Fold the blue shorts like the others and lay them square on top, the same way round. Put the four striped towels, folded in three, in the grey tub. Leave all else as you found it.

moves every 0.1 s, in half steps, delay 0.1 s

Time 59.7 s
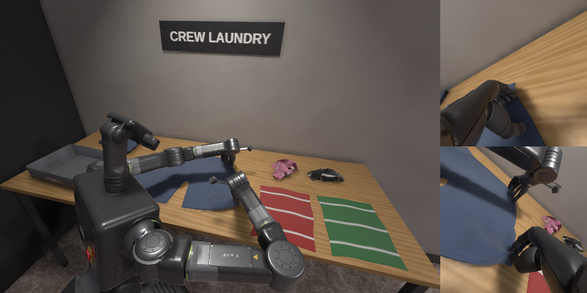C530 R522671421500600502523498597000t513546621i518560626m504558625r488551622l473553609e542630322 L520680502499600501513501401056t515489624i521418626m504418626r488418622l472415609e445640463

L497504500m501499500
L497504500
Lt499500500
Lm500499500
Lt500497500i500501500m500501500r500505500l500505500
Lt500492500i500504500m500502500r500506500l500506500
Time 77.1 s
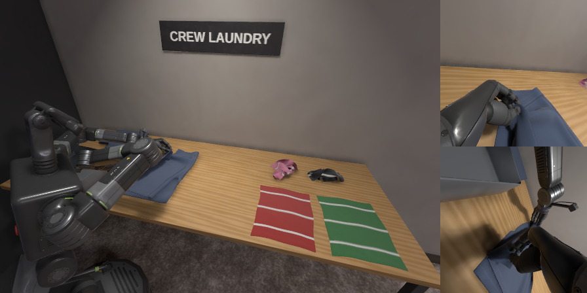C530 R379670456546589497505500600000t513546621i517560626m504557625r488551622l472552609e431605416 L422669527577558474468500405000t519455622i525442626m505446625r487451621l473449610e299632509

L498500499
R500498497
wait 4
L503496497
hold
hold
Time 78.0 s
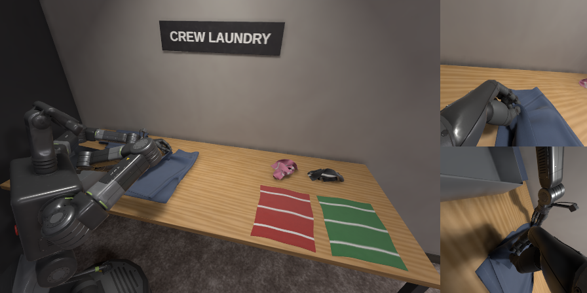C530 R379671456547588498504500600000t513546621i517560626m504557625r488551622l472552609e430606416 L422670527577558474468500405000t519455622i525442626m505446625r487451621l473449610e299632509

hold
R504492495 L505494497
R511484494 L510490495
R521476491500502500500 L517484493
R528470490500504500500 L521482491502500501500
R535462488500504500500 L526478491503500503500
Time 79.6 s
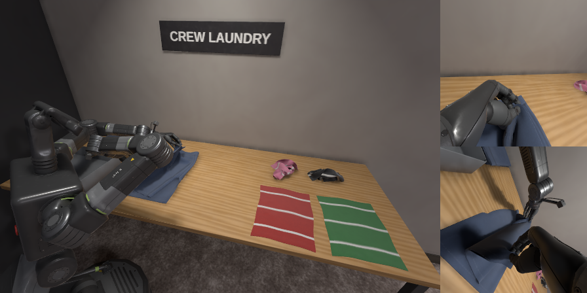C530 R403647450548587494512500599000t513546621i517560626m504557625r488551622l472552609e448590395 L440657522574563475468500405000t519455622i525442626m505446625r487451621l473449610e318626512

R547458485 L533472489503500503500
R547458485500504497500 L533472489
R546460484500504497500 L535474488500500503500
R547460485500504497500 L535474488502500504500
R547460485500504497500 L535474488
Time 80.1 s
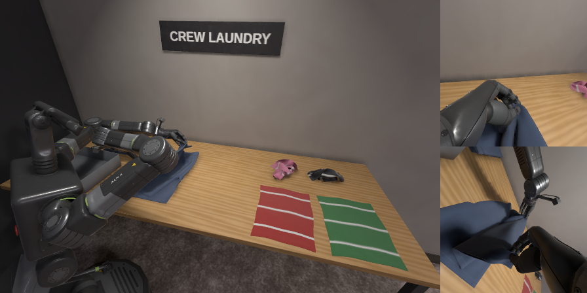C530 R416636447550586492516500599000t513546621i517560626m504557625r488551622l472552609e454587383 L449650520572565476468500405000t519455622i525442626m505446625r487451621l473449610e327622511

R549460484498504496500 L535476488502500504500e539480492
R549462484498504496500 L533476489e540478490
R549462484500504497500 L533474489
R549462484500504497500 L533474486502500501500
R549462484500506494500 L533476486502500504500
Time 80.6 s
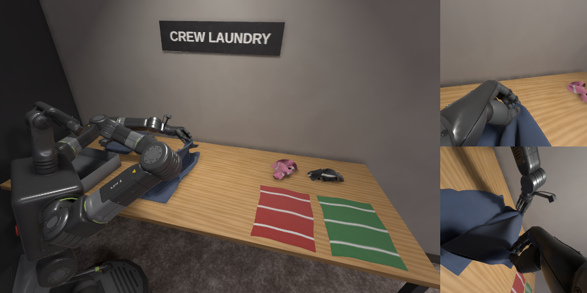C530 R429627443552585490519500598000t513546621i517560626m504557625r488551622l472552609e459586372 L458645517570567476468500405000t519455622i525442626m505446625r487451621l473449610e337618509

R549464484 L535476488502498504500
R550464485498504496500 L533474489503498503500
R550466485498504496500 L533476489503500503500
R543468487501504496500 L529480488
R535474488501504496500 L525482490500500503500
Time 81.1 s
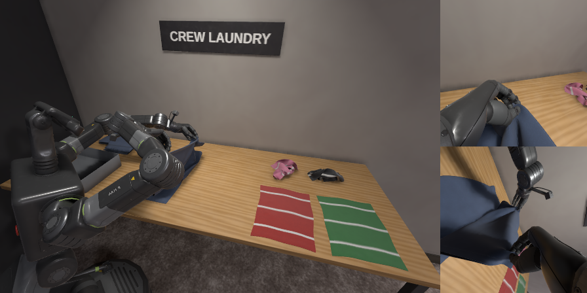C530 R442618439554583487523500597000t513546621i517560626m504557625r488551622l472552609e461586363 L467639515568570478468500405000t519455622i525442626m505446625r487451621l473449610e347614505

R525480490 L517486493
R518486492 L511488496
R508490497 L504494498
R501494498
hold
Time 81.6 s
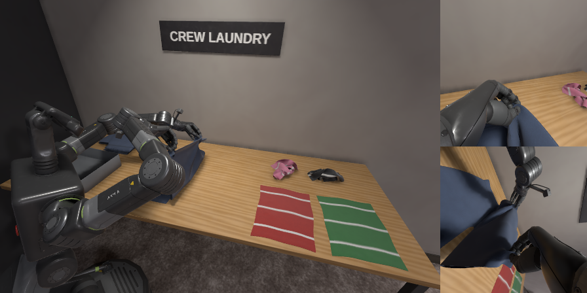C530 R449614437555582486525500597000t513546621i517560626m504558625r488551622l472552609e462586358 L472637513567571477468500405000t519455622i525442626m505446625r487451621l473449610e352613502

hold
hold
hold
L497498500
R496498499
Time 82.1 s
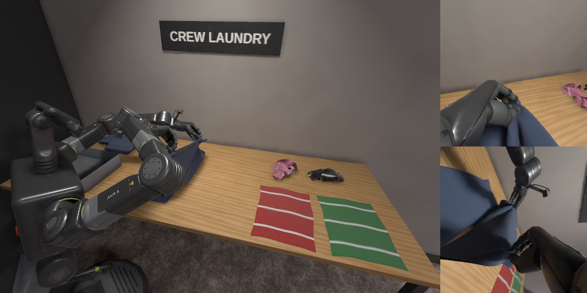C530 R449614438555582486525500597000t513546621i517560626m504558625r488551622l472552609e462586358 L472637513567571477468500405000t519455622i525442626m505446625r487451621l473449610e352613502

hold
hold
hold
hold
hold
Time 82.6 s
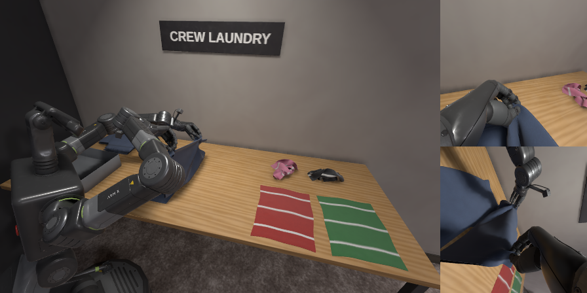C530 R448614438555582486525500597000t513546621i517560626m504558625r488551622l472552609e462586359 L472637513567571477468500405000t519455622i525442626m505446625r487451621l473449610e352613502

hold
hold
hold
hold
hold
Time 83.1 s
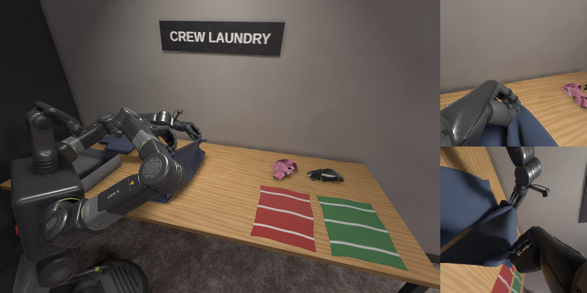C530 R448614438555582486525500597000t513546621i517560626m504558625r488551622l472552609e462586359 L472637513567571477468500405000t519455622i525442626m505446625r487451621l473449610e352613502

hold
hold
hold
hold
hold
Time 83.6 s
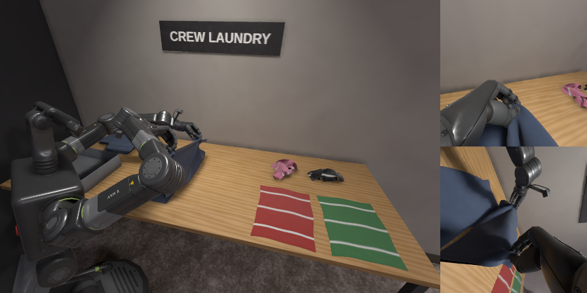C530 R448614438555582486525500597000t513546621i517560626m504558625r488551622l472552609e462586359 L472637513567571477468500405000t519455622i525442626m505446625r487451621l473449610e352613502

R498504499 L494502500
R498514499 L492506501
R497524497 L487512502
R494530498 L483514504500500497500e485504508
R493536499 L479518506
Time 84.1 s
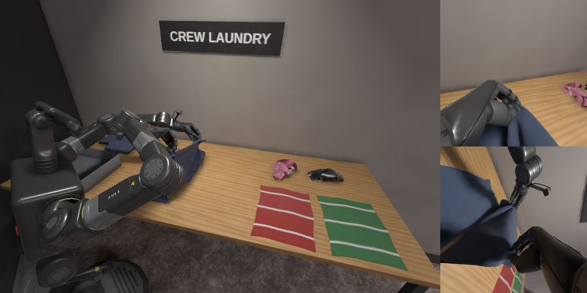C530 R448617438555582486525500597000t513546621i517560626m504558625r488551622l472552609e463587359 L470638514567571478468500405000t519455622i525442626m505446625r487451621l473449610e351614503

R490540499 L478520507500500497500
R483542501498500499500 L476524506498500496500
R478540504 L476522506
R471536506498498499500 L475520507498500496500
R465534507 L475520505498500496500
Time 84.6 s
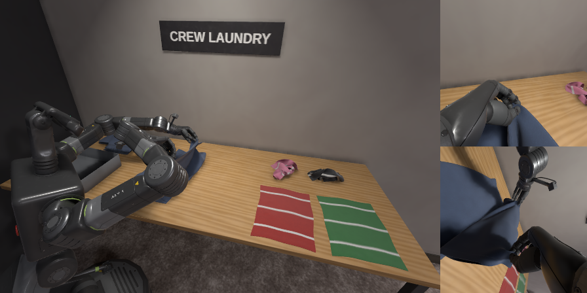C530 R445627438556582486525500597000t513546621i517560626m504557625r488551622l472552609e464591362 L465644516569568477468500405000t519455622i525442626m505446625r487451621l473449610e345617506

R461534506500498497500 L475520505498500496500
R458532509500496497500 L476518506498500496500
R454530510500496497500 L475518505498502496500
R452532509500496497500 L475518505500500494500
R452532509500496497500 L475518505500500494500
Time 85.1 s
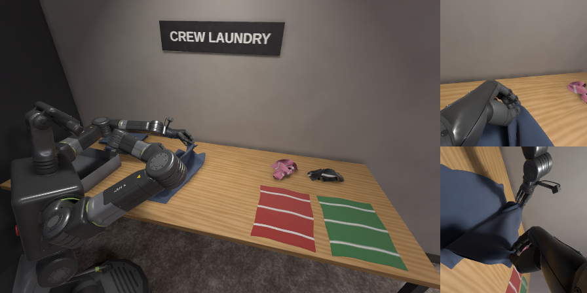C530 R435636441558580487522500598000t513546621i517560626m504557625r488551622l472552609e462591372 L459650518572566476468500405000t519455622i525442626m505446625r487451621l473449610e337622509

R454532510 L476520503498500496500
R455532509500496497500 L478518504498500496500
R458532509 L478520504498500496500e478510504
R459534507500496497500e475502544 L475520505498500496500
R461534508 L476518503
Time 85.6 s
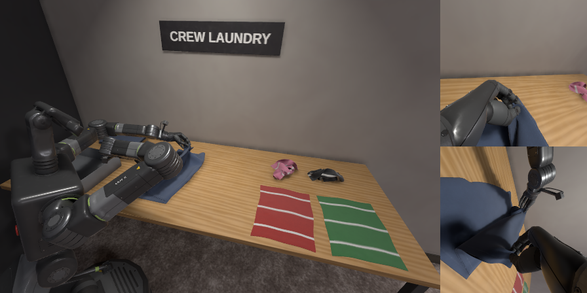C530 R424645444560579488519500598000t513546621i517560626m504557625r488551622l472552609e456592385 L453656519574562475469500405000t519455622i525442626m505446625r487451621l473449610e330626511

R462532507500496497500 L476520503500500497500
R465534507e471502539 L478520504500500494500
R464534505500494497500e464488535 L478520504
R462534507e463492537 L476518503498500496500
R462534507500496497500e467508541 L476518503498500496500
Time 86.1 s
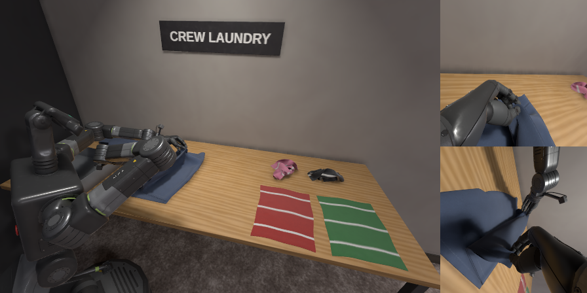C530 R414655447563577490516500599000t513546621i517560626m504557625r488551622l472552609e448592395 L447661521577559475468500405000t519455622i525442626m505446625r487451621l473449610e324630511

R465536507500496497500e477534544 L476520503498500496500
R465534507501494498500e483550544 L478518504
R464534505501494498500e484558542 L478520504500500497500
R462534507500496497500e483566544 L476522503498500496500
R464532508500496497500e480560538 L477514502500502494500
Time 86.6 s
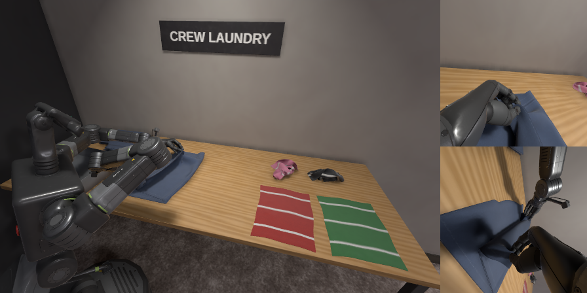C530 R405665449565576493511500599000t513546621i517560626m504557625r488551622l472552609e442601407 L441667523578556474469500405000t519455622i525442626m505446625r487451621l473449610e317634512

R466532505500496497500e482558532 L479518503500500497500
R473526503500496497500e480544525 L483514501500500497500
R482518503e488532516 L487508502
R487510499e491524511 L492506501
R493506499500498500500e499516504
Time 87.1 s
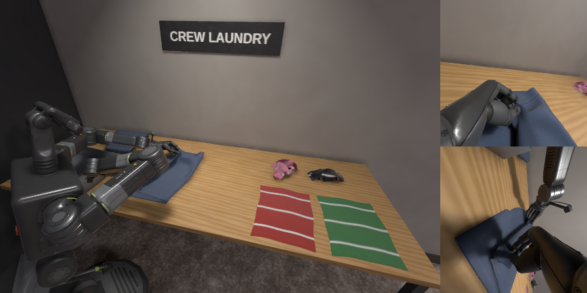C530 R397672452567574494509500600000t513546621i517560626m504557625r488551622l472552609e437613414 L436671524580554473468500405000t519455622i525442626m505446625r487451621l473449610e312637511

R497502497
R500498497
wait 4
L501496496
R501498496
hold
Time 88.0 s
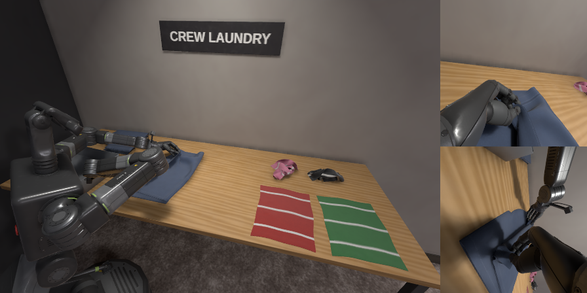C530 R396673452567574495508500600000t513546621i517560626m504557625r488551622l472552609e437615415 L436672524580554473468500405000t519455622i525442626m505446625r487451621l473449610e312637511

hold
hold
R496498499 L496498499
R493500499500500503500 L492498501
R487502499500498506500 L486498504
R484502500500496506500 L485498505
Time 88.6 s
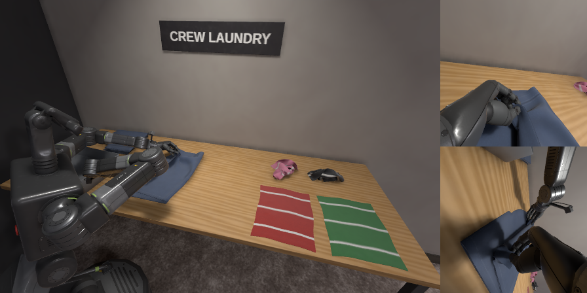C530 R395673452566575495508500600000t513546621i517560626m504557625r488551622l472552609e437615415 L435672524580554473468500405000t519455622i525442626m505446625r487451621l473449610e311637511

R482502500500496506500 L485498505
R483502501500496506500 L483498504
R486502501500498506500 L486498504
R490502499502498504500 L489498504
R494500498
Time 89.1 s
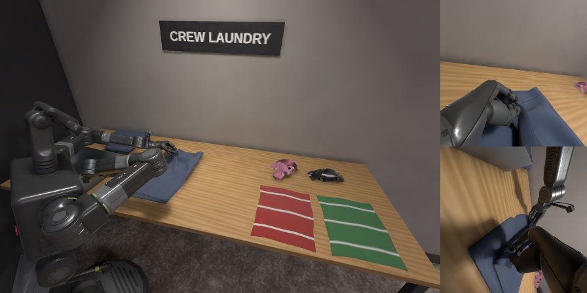C530 R391674453562578497505500600000t513546621i517560626m504557625r488551622l472552609e436617416 L431672526580553473468500405000t519455622i525442626m505446625r487451621l473449610e307637510

hold
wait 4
Rt505523488i503478492m500490496l500501500 Lt501475486i495521491m500508496
R498498496t504512495i503484494m500493497r500503500l500503500 Lt499486494i495514495m500504498r500497501l500497500
Rt502497501i502493498m500498499r500505500l500505500 Lt496501500i494505498m499499500r500494501l499493500
Rt500490503i500497499m501499500r500506500l500506500 Lt496507502i492499500m500497501r500493500l498492500
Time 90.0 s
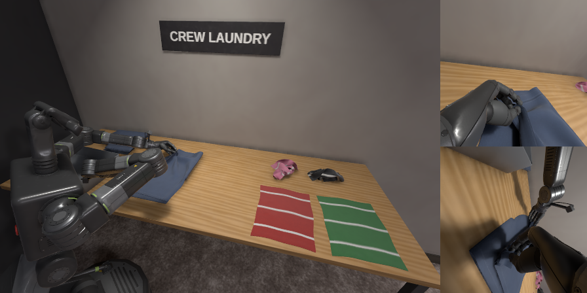C530 R391674453562579498504499600000t515546621i521560626m503557626r488551622l472553609e436617416 L431672526580554473468500405000t519456623i529444626m504446625r487450621l473448610e307637510

Rt500490503 Lt497508502i497501499m500497501r500495500l500495500
Rt500492502i501497499 Lt499506501i498500499m500497500
Rt500495501i500501500m500503500r500503500l500503500 Lt499506500i499497499m500496500r500496500l501497500
Rt500498500i500502500 L500498497t500503500i500497500m500497500
Rt500498500i500505500m500504500r500504500l500504500 Lt500503500i500496500m500497500r500496500l500496500
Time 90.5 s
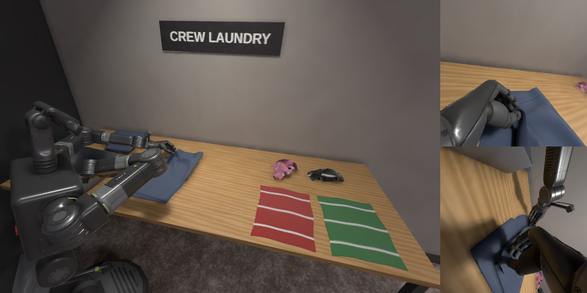C530 R391674453562579498504500600008t515535625i521557625m504557626r488558622l472560609e436617416 L430672526580554473468500405008t515465625i521443625m504442625r487442622l472440610e307637510

R500496497499500502500t500498500m500503500r500504500l500503500 Li500497501m500497500r500497500l500497500
Rt500497500i500504500m500503500r500504500l500503500 L498496499t501504500i500495500m500496500r500496500l500496500
Rt500496500i500504500m500504500r500504500l500504500 Lm500496500r500496500l500496500
R500498497502500501500 L498496499t500503500i500497500m500497500
R498496496t500496500i500504500m500504500r500504500l500504500 L498496499t500503500i500496500m500496500r500496500l500496500
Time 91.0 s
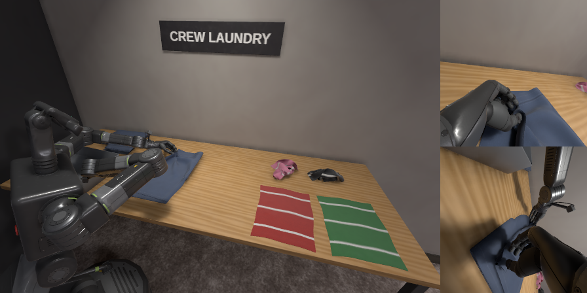C530 R391674453561579497504500600017t515531625i521563625m504563626r488564622l472565609e436617416 L430672526580554473468500405018t515470625i521437625m504437625r487436622l472434610e306637510

Rl500503500 L497496500t500504500i500496500r500496500l500496500
R497496497t500495500i500505500m500505500r500505500l500505500 L497496500t500505500i500495500m500496500r500495500l500496500
R498496499500500503500t500497500i500503500m500503500r500503500l500503500 L497494500t500503500i500497500r500497500
R498496499t500495500i500505500m500505500r500505500l500505500 Lt500504500i500496500m500495500r500496500l500496500
R498496499500500503500i500502500m500503500r500502500l500502500 L498494499
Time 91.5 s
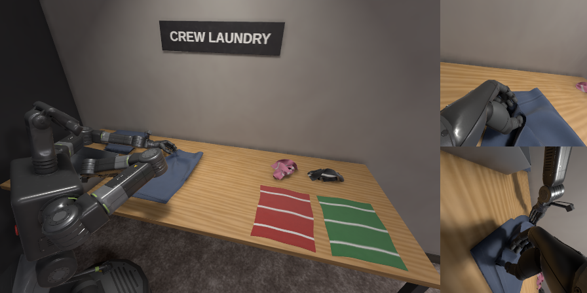C530 R390674453560580498504500600029t515525625i521569625m504569626r488570622l472571609e436617416 L430672527580554473468500405029t515475625i521431625m504431625r487430622l472429610e306636510

R497496497t500494500i500505500m500505500r500505500l500505500 L497494500t500505500i500495500m500495500r500495500l500495500
R497492497500502503500t501497500i500503500m500502500r500502500l500503500 L494492500i500497500m500497500r500497500
R496484499502502507500t501495500i500505500m500505500r500505500l500505500 L489486501502500501500t500505500i500495500m500495500r500495500l500495500
R493474502501504511500t500497500i500503500m500503500r500502500l500503500 L483478501503502505500i500498500m500497500r500498500l500497500
R490464505501508514500t500495500i500505500m500505500r500505500l500505500e502474494 L476468503504504511500t500505500i500495500m500495500r500495500l500495500
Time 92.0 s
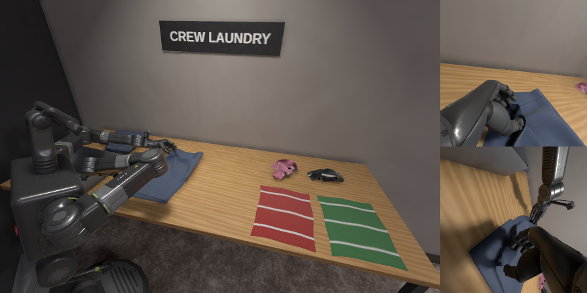C530 R389673453558581497505500600039t515520625i521574625m504574626r488574622l472576609e437617415 L429671528580554473468500405040t515480625i521426625m504426625r487425622l472423610e305635510

R488454508503510518500t500497500i500502500m500502500r500503500l500503500e498450490 L470460503505506515500i500497500m500497500r500497500l500497500
R485444508503510521500t500495500i500505500m500505500r500506500l500505500e498436485 L464454505507506517500t500505500i500495500m500495500r500495500l500495500
R485444508503510521500t500497500i500503500m500503500r500503500l500503500e497436482 L464454505507506517500i500497500m500497500r500497500l500497500
R486450507503510521500t500495500i500505500m500505500r500504500l500504500e500440479 L466458505507506517500t500504500i500496500m500496500r500496500l501497500
R489458506503510518500t500497500e496452483 L473466503504504514500t501503500i500497500r500497500l501498500
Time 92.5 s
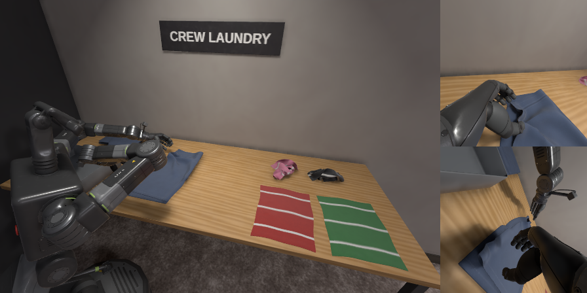C530 R385661455543590495513500599053t515513625i521581625m504581626r488581622l472584610e437605412 L420661530572564473464500407054t514487625i521419625m504419625r487418622l472416610e299626509

R492468503502506513500t500497500i500503500m500503500r500503500l501502500e496468489 L480474501504504511500m500498500
R494480500502504507500e497480492 L487482499
R498488499500502503500 Lt500501500
hold
hold
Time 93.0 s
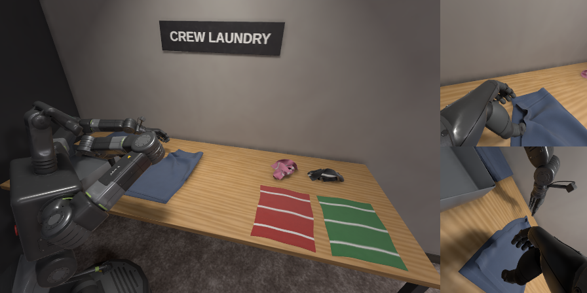C530 R383655456534594494518500598060t515510625i521584625m504584626r488585622l473587610e437597409 L415656531565571473462500408059t515490625i521416625m504416625r487416622l473414610e296622509

hold
R501500498502500501500e503496497 L507496498500498506500
R503500500505500504500e501490493 L515496498501498511500
R504500501506502505500 L524496494501498520500e542474507
R506500502508502507500 L531500492502496525500
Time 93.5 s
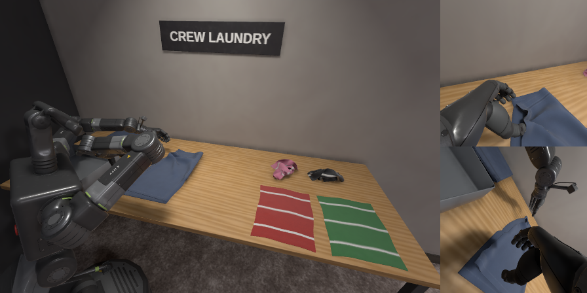C530 R383655457533594495518499598060t515510625i521584625m504584626r488585622l473587610e437595408 L417656531563573473462499407059t515490625i521416625m504416625r487416622l473414610e299621509

R507502504512502508500 L538496493502494528500
R509508502511502509500 L541506493501494533500
R507510504511502509500 L542506494502494534500
R507512504511502509500 L541508493502496534500
R506516502511500509500 L536510492502496531500
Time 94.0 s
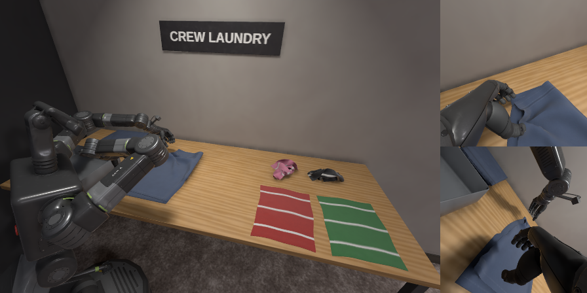C530 R385657459526597502521492598060t515510625i521584625m504584626r488585622l473587610e441597406 L425658530543587476468490406059t515490625i521416625m504416625r487416622l473414610e318613510

R506518502511500509500 L533512492502496528500
R506520502511500509500 L532516494503496527500
R506522502509502511500 L531520492502498525500
R504524501508500509500 L528522492502498523500
R504524501508500509500 L524522494503500521500
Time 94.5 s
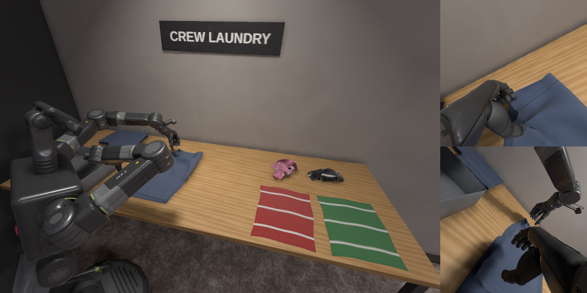C530 R386662460517598511522485596060t515510625i521584625m504584626r488585622l473587610e446603404 L433663529520596479474484405059t515490625i521416625m504416625r487416622l473414610e338610507

R504526501509500508500 L521522494501500520500
R504528498506500508500 L520522496503500518500
R504530498506498508500 L517526496502502515500
R504532498506498508500 L514530493501502514500
R503532497505498507500 L510530495501502511500e534512485
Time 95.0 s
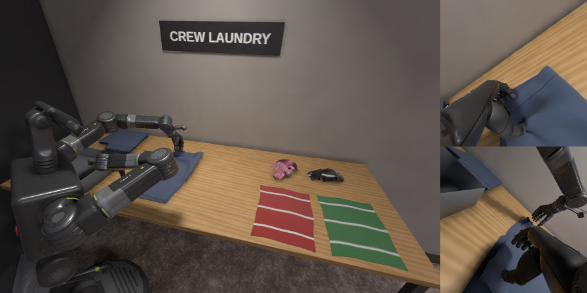C530 R387670461510598517523481595060t515510625i521584625m504584626r488585622l473587610e450610403 L438669528503598480477481405059t515490625i521416625m504416625r487416622l473414610e352612502

R500532497503498505500 L507528495501502508500
R500526497505500504500 L504522495500502506500
R500518497503500503500 L501516496
R501508498 L500508497502500501500
hold
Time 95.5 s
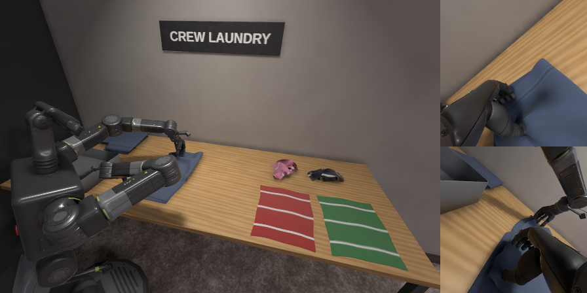C530 R387677461505598521523479595060t515510625i521584625m504584626r488585622l473587610e452617402 L440677527495598480477479405059t515490625i521416625m504416625r487416622l473414610e358614500

hold
Rt500500499 Lm500499500
Li500499500
R500500497
R498500496 L500500500
R497500492 L499500504
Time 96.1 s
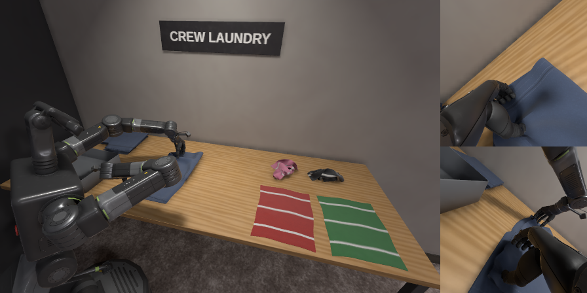C530 R387678461505598520523479595060t515509624i521584625m504584626r488585622l473587610e452617402 L440677527495598480477480405060t515490625i521416625m504416625r487416622l473414610e358615500

R495502490 L496500507
R494500489t500499501 L495500509
R489500488t500497501 L494500513
R486500485 L494500516i500498500m500498500
R486500485t501495500 L494500516
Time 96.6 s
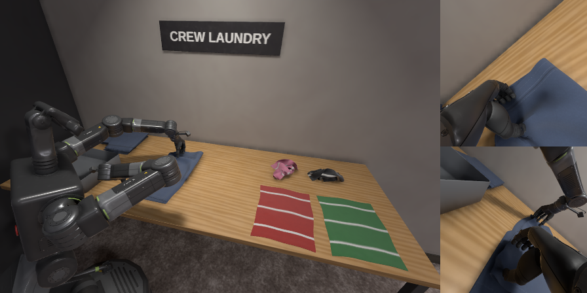C530 R386678459505598521523479595057t514513624i521584625m504584626r488585622l473587610e452617403 L439677530495598480477480405059t515491625i521417625m504416625r487416622l473414610e358615500

R488500484t502493500 L494500516i500497500
R485500484 L494500516
R485500484t502493500 L495498514
R488500487t503493500 L494498513i500497500
R489500488t503493500 L496498510i500497500m500498501
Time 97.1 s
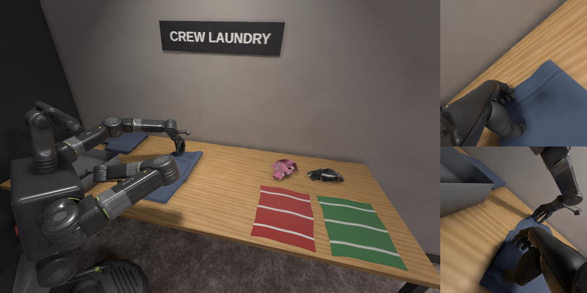C530 R383678456505598521523479595058t514511624i521584625m504584626r488585622l473587610e450617405 L439677534495598480477480405060t515491625i521416625m504416625r487416622l473414610e358616500

R491502489t503493500 L496498507
Rt503493500 L497498503i500497500
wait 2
Rt503492501
Lm500499500
hold
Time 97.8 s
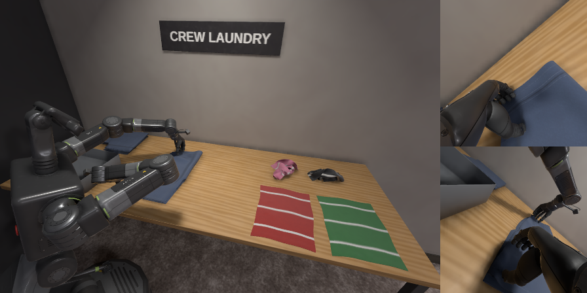C530 R382678455505598520523479595059t514510624i521584625m504584626r488585622l473587610e449617406 L438677536495598480477480405060t515491625i521415625m504415626r487416622l473414610e358617500

Rt504492500 Li500499500
R497498495t504492499 L498496499m499499500
R497492495 L498488499
R497482497t503493499 L498476499
R498470499 L498466496
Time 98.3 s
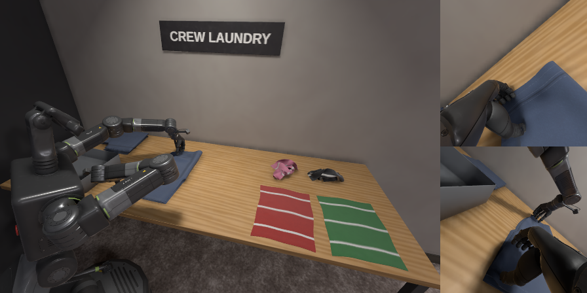C530 R382677455505598520523479595065t518504624i521584625m504584626r488585622l473587610e449617405 L438676536495598480477480405061t515491625i521415625m504415625r487416622l473414610e358616500

R501460498500500500500t499502500 L495458493i500501500m501500500
R507452495499502502500t497506500 L492452491503502500500m501501500e490472499
R514448496495506503500 L488448487504506498500e480468504
R522448496492510503500t498504500 L483448480508510497500e468466509
R530450497489512504500 L473450476511512496500
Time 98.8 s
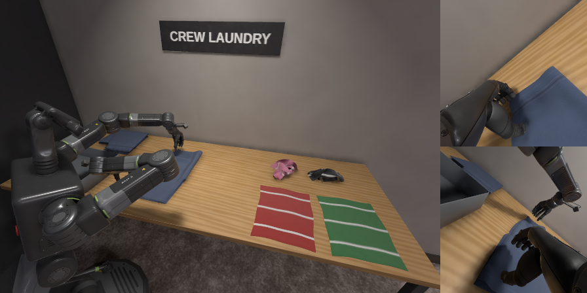C530 R384666455504598518526482595062t515508624i521584625m504584626r488585622l473587610e450611403 L436665534496598482474482405060t515491625i521415625m504415625r487416622l473414610e355610501

R538452496486514504500 L468454472514514496500
R544456496485516505500 L467458471515516495500
R542464494485516505500 L470466471515516495500
R536474495488514505500 L473472474512514495500
R528480498489512504500 L479480479510512498500
